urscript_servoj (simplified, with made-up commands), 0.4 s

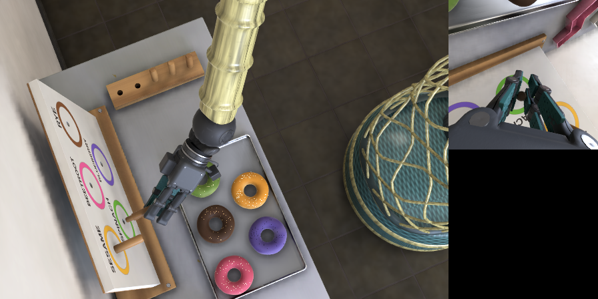R joints 113 11 24 96 -22 28 -145, 910 -3 119, 70 46 -54, 6 71 70, 14. Torso joints 771. Camera 843 234 1428, -8 -24 -97, -95 32 0
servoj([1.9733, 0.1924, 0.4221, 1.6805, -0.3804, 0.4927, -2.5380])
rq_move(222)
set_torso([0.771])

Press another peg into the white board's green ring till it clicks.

servoj([1.9664, 0.1862, 0.4245, 1.6581, -0.3745, 0.4757, -2.5276])
rq_move(255)
